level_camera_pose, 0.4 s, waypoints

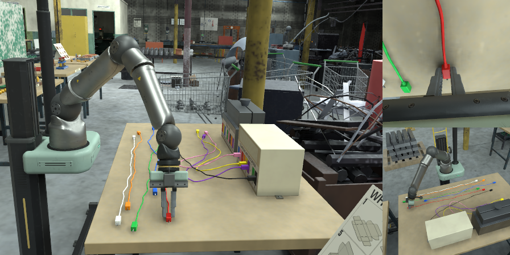R -49 514 909, 4 92 -39, 100 0 9, 14. Base. Camera 533, 1 27 96, 100 -3 0
R488628477504592461600500509014 B500500500

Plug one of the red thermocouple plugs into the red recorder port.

R488625478504592461600500509000
